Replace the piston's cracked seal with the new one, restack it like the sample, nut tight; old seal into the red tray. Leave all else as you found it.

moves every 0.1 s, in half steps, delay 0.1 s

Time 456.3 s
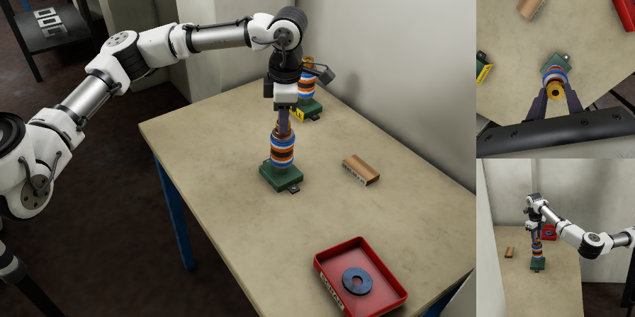C544 R522637416500600500494500400040e436601438

hold
R500498500500492500500
R500498500500452500500e498490499
R500500500500406500500
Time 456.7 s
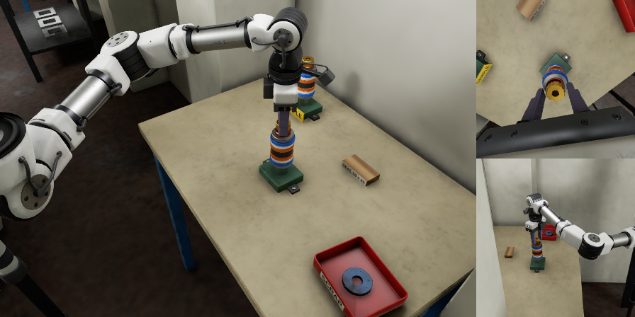C544 R522638416500600500499500400043e436600438

R500500500500380500500e496488500
R500500500500376500500
R500500500500376500500e497482498
R500500500500374500500
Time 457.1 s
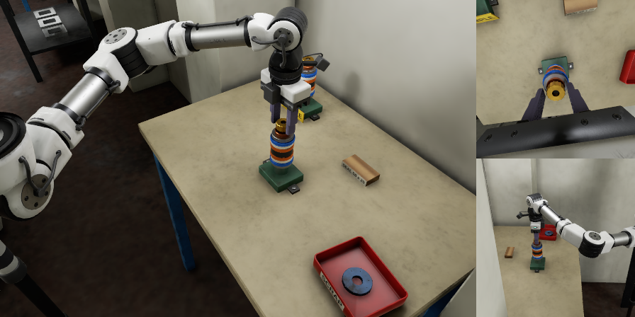C544 R522638416500600500573500431043e436598438

R500498500500374500500e498476496
R500500500500376500500
R500500500502376501500e498480496
R500500500500376500500
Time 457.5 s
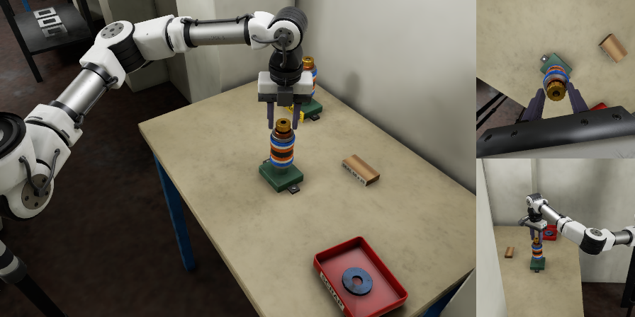C544 R522637416500600500599500513043e435594437

R500500500501374498500e496476495
R500500500501374498500
R500498500500376500500e497474493
R500500500500376500500
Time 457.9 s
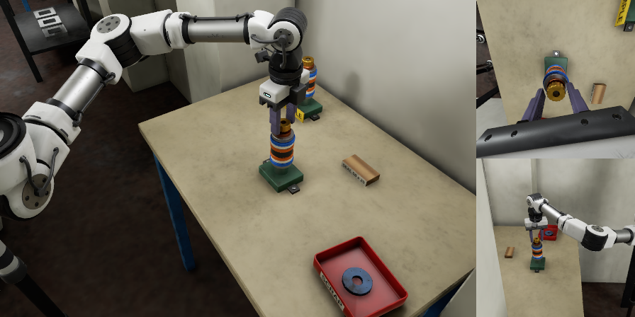C544 R522637416500600500553500585043e434590436

R500500500500374500500e498472492
R500500500500374500500
R500498500500376500500e495474492
R500500500500376500500e498496499
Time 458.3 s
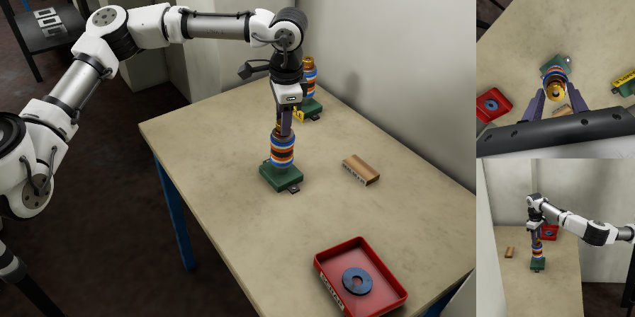C544 R522637416500600500467500595043e433585435

R500500500501376498500
R501502498501374498500e502506501
R501500498500374500500
R500500500498376499500
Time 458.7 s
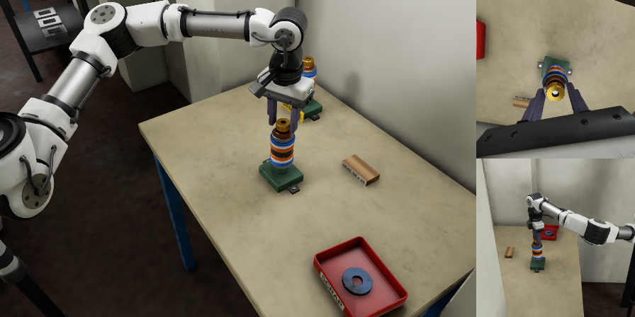C544 R522637416500600501406500535043e434585435

R500498500501376498500e499502502
R500500500501376498500
R500500500500374500500
R500500500500382500460
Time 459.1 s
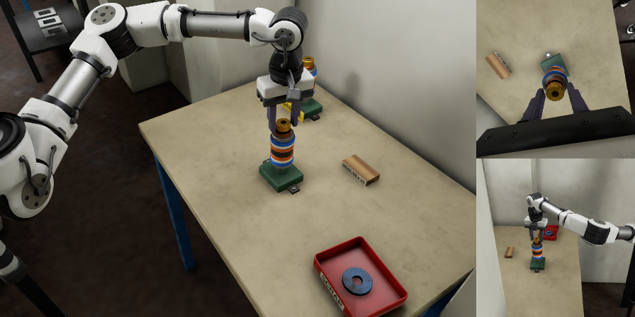C544 R522637416500600500414500450043e433584435

R500500500500424500460
R500500500500470500460
R500500500500496500461
hold
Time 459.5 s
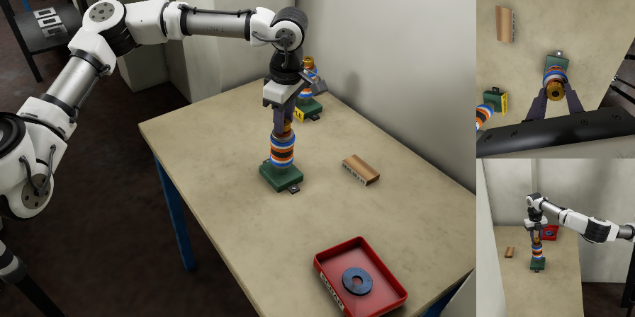C544 R523637416500600500445500417032e433583434

hold
R498500499500508500500
R498500499500550500500e499504502
R498500499500596500500
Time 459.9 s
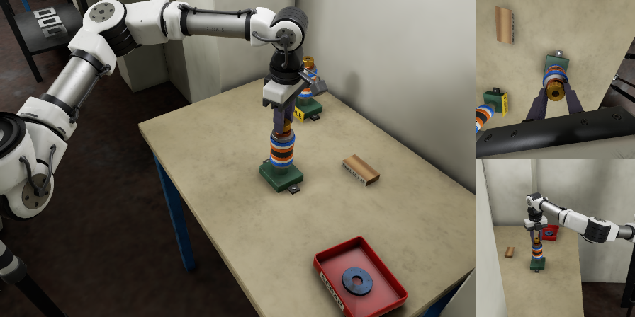C544 R523637416500600500434500424032e433583434

R498500499500620500500
R498500499499626502500e502524508
R498500499499626502500
R500500500499628502500
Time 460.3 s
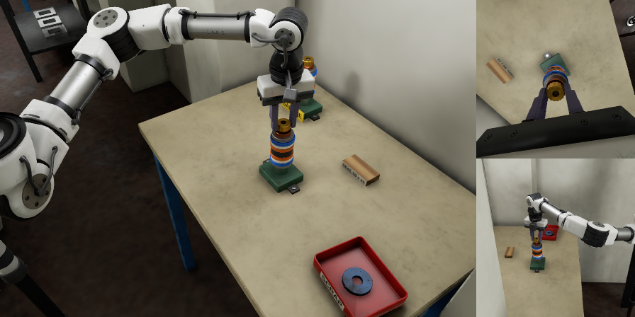C544 R522637416500600500400500501032e434588436

R500500500499626502500e504522505
R500500500499626502500
R500500500500624500500
R500500500500624500500e505520503
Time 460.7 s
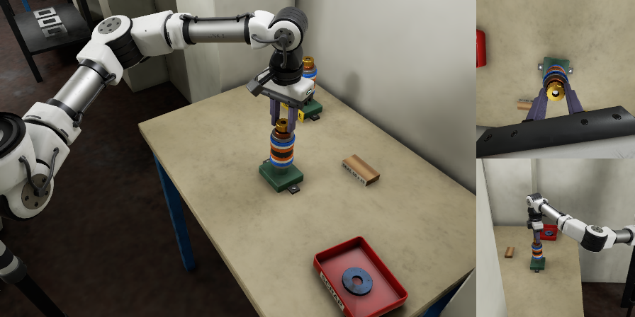C544 R522637416500600500438500578032e435594437

R501500498500626500500
R501500498500626500500e503514502
R501500498500626500500
R501500498500624500500e503516502
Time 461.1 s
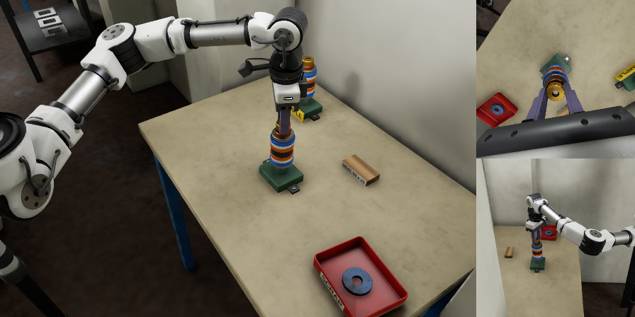C544 R522638416500600500521500598032e435597438

R501500498500624500500
R501500498500626500500e499488497
R501500498500626500500e497484498
R499500497500626500500
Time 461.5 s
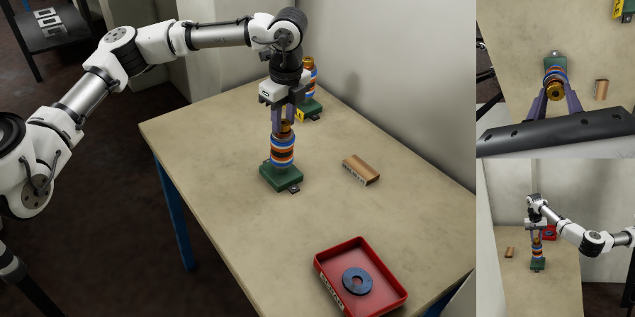C544 R522638416500600500589500546032e435597438

R499500497502626501500e504510500
R499500497500626500500
R499500497499624502500e499486497
R499500497499624502500e497482498
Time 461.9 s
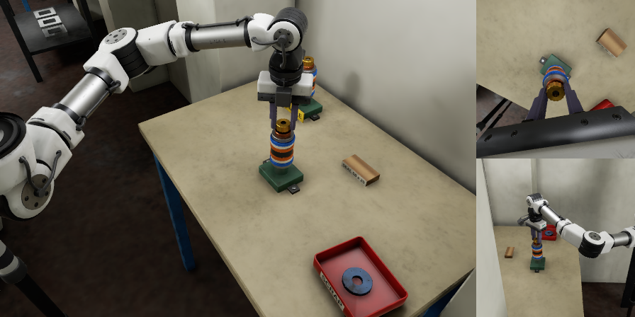C544 R522638417500600500592500460032e436598438

R499500497500626500500
R499500497500626500500e504510500
R499500497499626502500
R499498497501616503500
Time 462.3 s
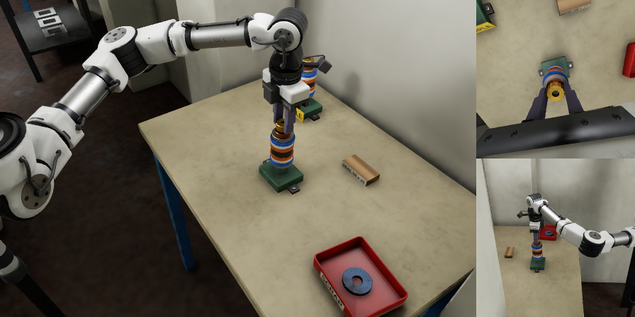C544 R522638416500600500527500404032e436599438

R499498497500576500500e504508500
R498498499500532500500
hold
hold
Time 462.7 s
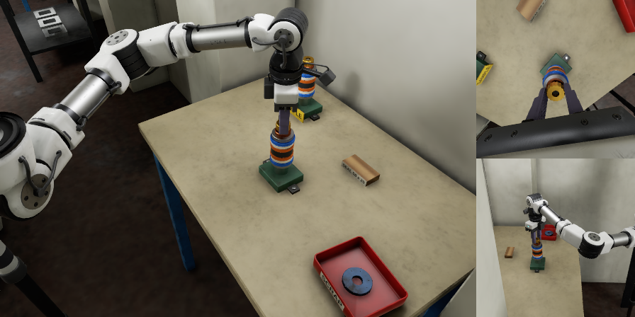C544 R522638416500600500493500400032e436600438

R499498497500498500511
hold
hold
hold
R499500502500492500500
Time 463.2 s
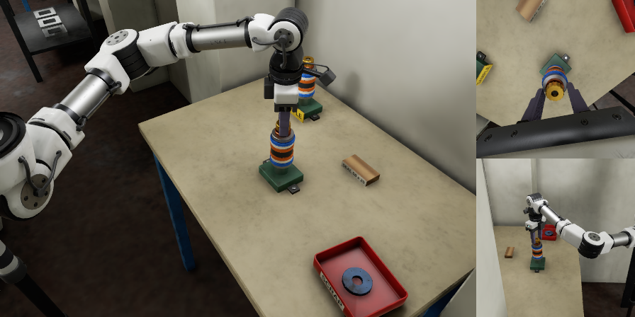C544 R522637416500600500493500400043e436600438

R499502502500450500500
R499500502500406500500e498488499
R500500500500380500500
R500500500500376500500e497482498
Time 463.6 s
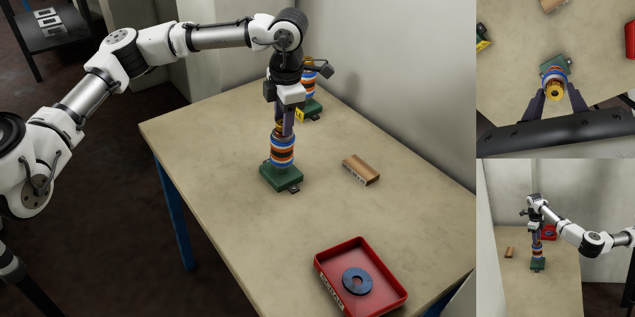C544 R522637416500600500546500411043e436598438

R500500500500374500500
R500498500500374500500e495480497
R500500500500374500500
R500500500501376498500e495478497
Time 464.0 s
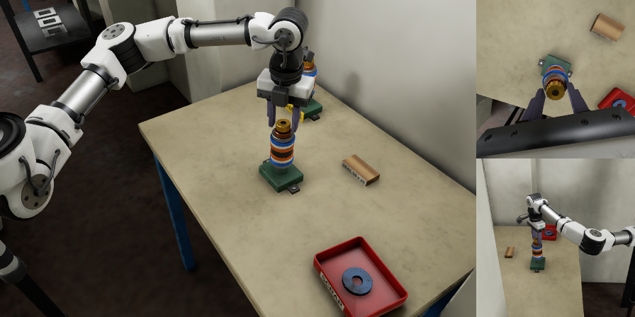C544 R522638416500600500598500480043e435595437

R500500500501376498500
R500500500500374500500e496476495
R500500500500374500500
R500500500500374500500e497474493
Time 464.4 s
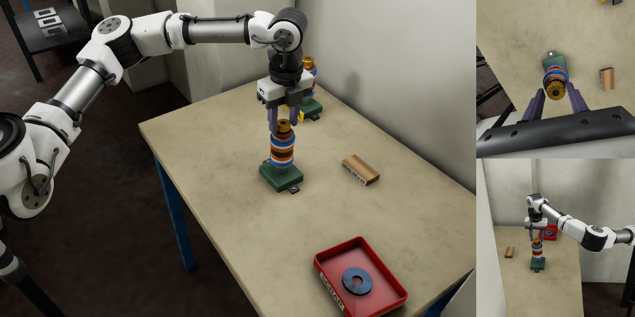C544 R522638416500600500577500564043e434591436

R500500500500376500500
R499500502500376500500e495472492
R500500500500376500500
R500500500500374500500
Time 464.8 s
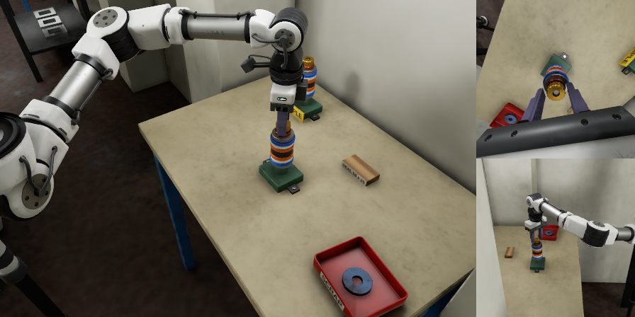C544 R522638416500600500500500600043e433585435

R500500500501374498500e500498500
R500500500501374498500
R500500500500376500500e499504502
R500500500498376499500
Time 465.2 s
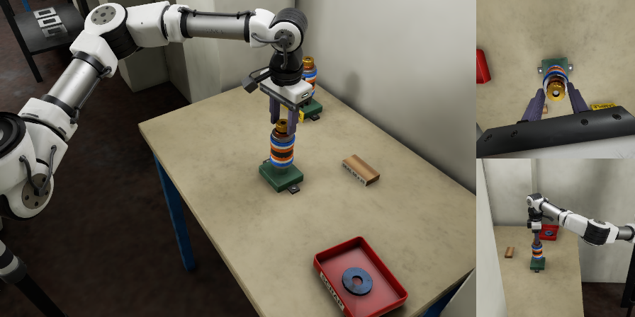C544 R522638416500600500422500563043e433585435

R500500500500374500500
R500500500500374500500e500502500
R500500500500376500500
R500500500501376498500
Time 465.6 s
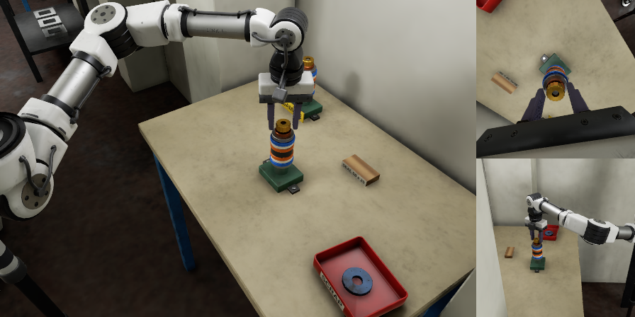C544 R522638416500600500402500479043e433585435

R500500500501374498500
R500500500500382500460e497474491
R500500500500424500460
R500500500500470500460
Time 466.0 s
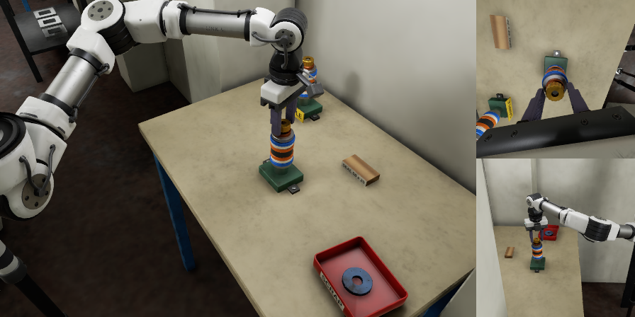C544 R522638416500600500443500418043e433580433

R500500500
hold
R498500499500500500468
R498500499500508500500
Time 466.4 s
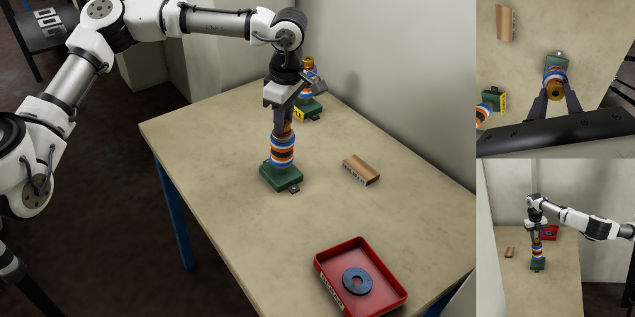C544 R522638416500600500445500416031e433580433

R498500499500550500500
R499500497500596500500e502522508
R499500497500620500500
R499500497500626500500e503526509
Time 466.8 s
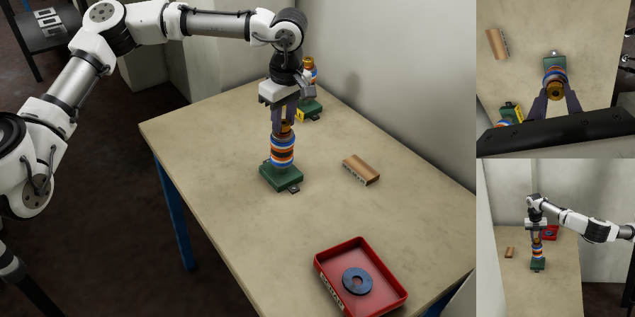C544 R522638416500600500410500457031e433584435

R499500497500626500500
R499500497499626502500e506524506
R499500497499628502500
R499500497500628500500e504522505
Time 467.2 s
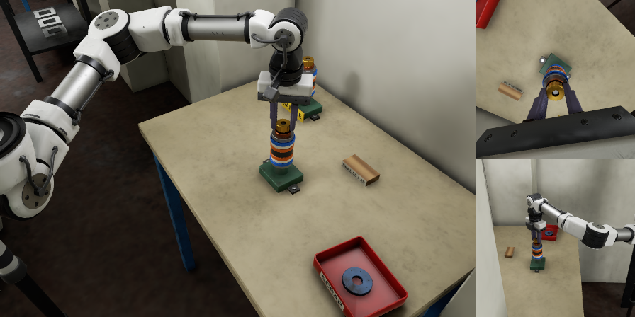C544 R522638416500600500409500542031e434590436

R499500497500628500500
R499500497501626503500e505520503
R499500497501626503500
R499500497502626501500e503514502
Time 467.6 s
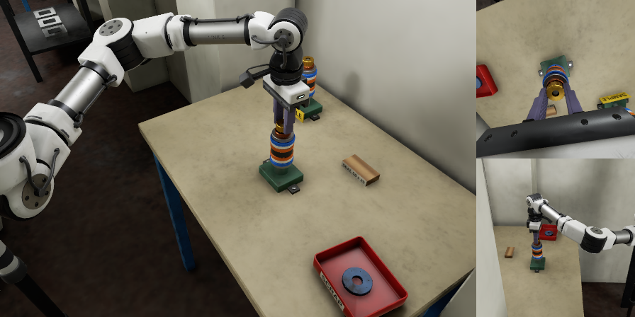C544 R522638416500600500475500597031e435594437

R498498499500628500500
R498498499502628501500e503516502
R499498497502628501500
R499498497500626500500e504512500
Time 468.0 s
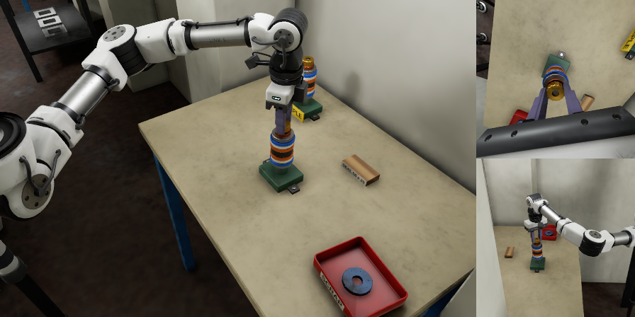C544 R522638416500600500560500580031e436598438

R499498497500626500500e501494498
R498498499502626501500e499484497
R498498499502626501500e501492498
R498498499500626500500
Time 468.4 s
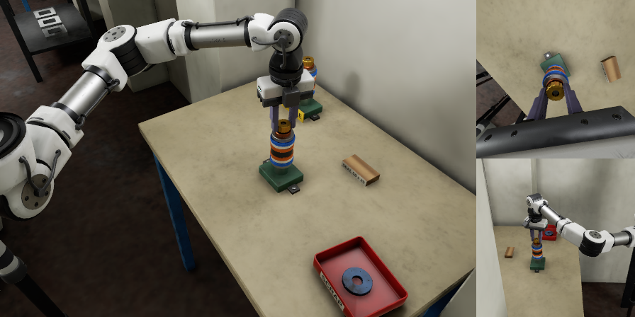C544 R522638416500600500600500504031e435597438

R500498500500626500500e504512500
R501498498502626501500e501494498
R501498498502626501500e499484497
R500498500502626501500e501492498
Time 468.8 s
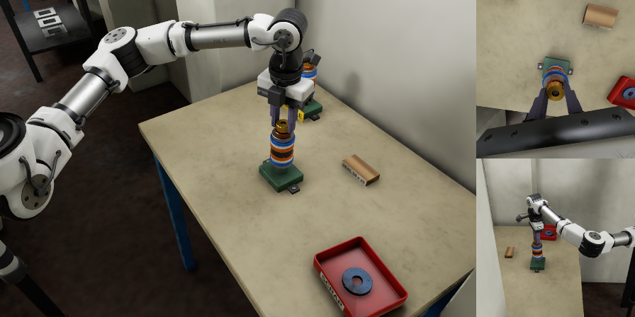C544 R522638416500600500566499425031e435598438

R500498500502626501500
R500498500502618501500e504512500
R501498498502576501500
R501498498502530501500
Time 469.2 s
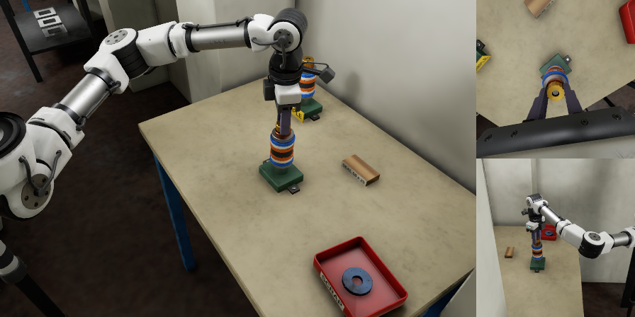C544 R522638416500600499496500400031e436599438

hold
hold
R501498498502500501512
hold
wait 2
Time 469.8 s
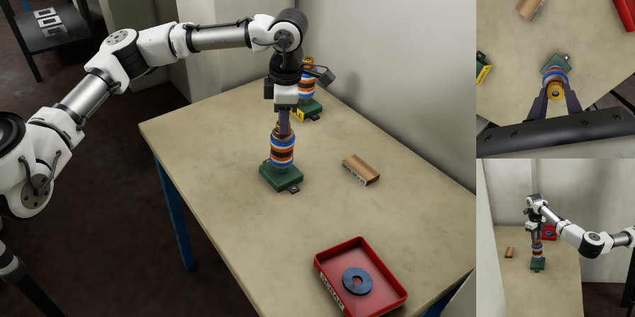C544 R522638416500600500493500400036e436599438

hold
hold
R499502502500492500500
R497500501500450500500e496490500
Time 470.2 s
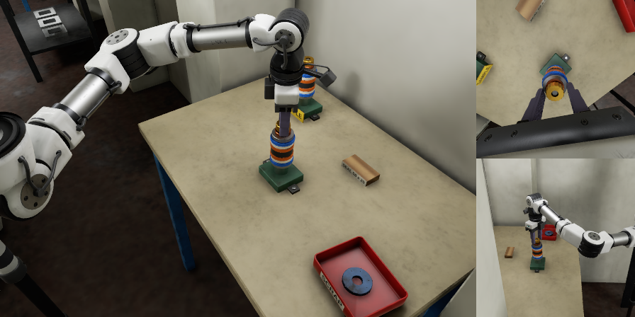C544 R523638416500600500494500400043e436599438

R498500499500404500500
R500500500501380498500e494482498
R502500501501376498500
R500500500500376500500e495478497
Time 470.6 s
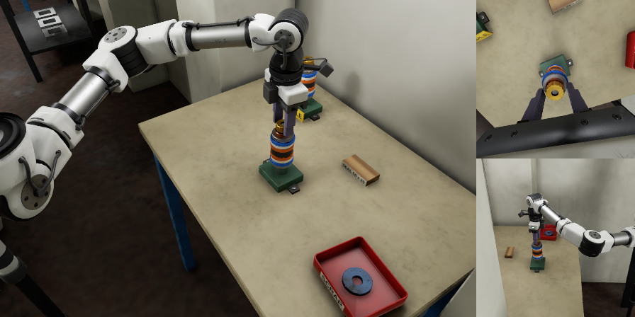C544 R522638416500600500556500417043e435596437

R500500500498376499500
R500498500501374498500e495480497
R500500500500374500500
R500500500500376500500e496476495
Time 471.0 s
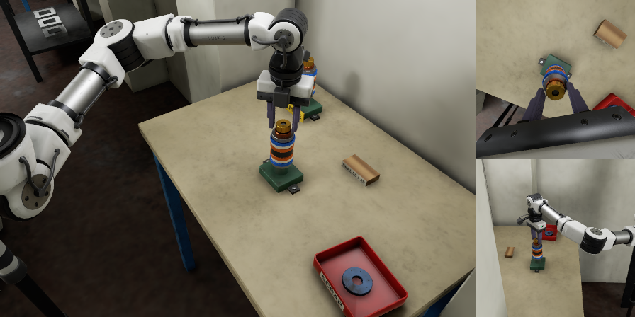C544 R522638416500600500600500491043e435593437

R500500500500376500500
R500500500500374500500e494474494
R500500500500374500500
R499500502500374500500e495472492
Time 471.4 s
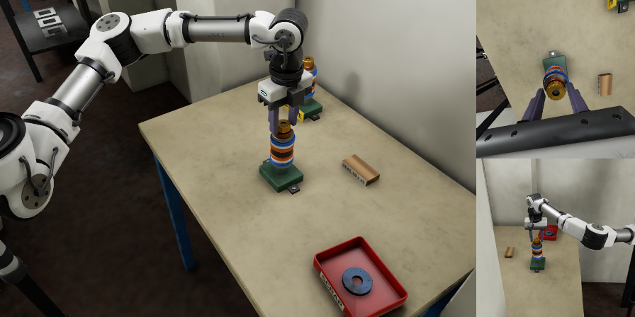C544 R522638416500600500570500572043e434588436

R500500500501376498500
R500500500501376498500e499490497
R500500500500376500500
R500500500500374500500
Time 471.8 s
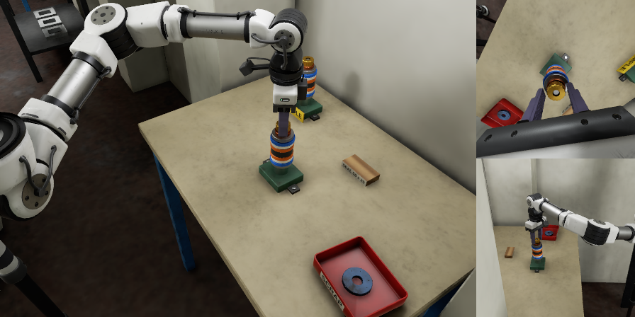C544 R522638416500600500489500599043e433585435

R500500500500374500500e502504501
R500500500500376500500
R500500500500376500500
R500500500501374498500e499504502
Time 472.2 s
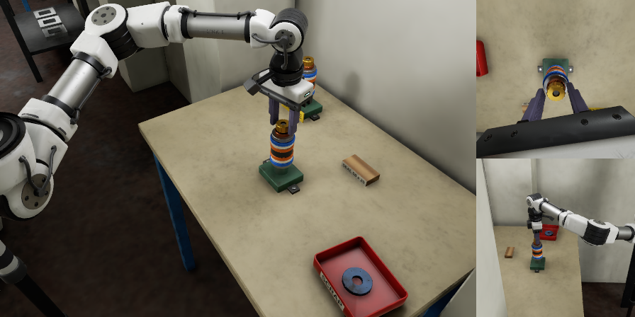C544 R522638416500600500416500554043e434584435

R500500500501374498500
R500500500498376499500
R500498500500376500500e500500500
R500500500500374500500
